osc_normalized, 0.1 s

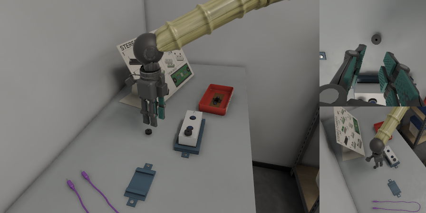R 904 -70 87, 0 0 -100, -10 -100 0, 36. Camera 610 433 498, 40 -74 -54, -89 -45 -5

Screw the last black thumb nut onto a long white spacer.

[0.048, 0.001, -0.034, -0.001, -0.008, 0.207, 0.36]
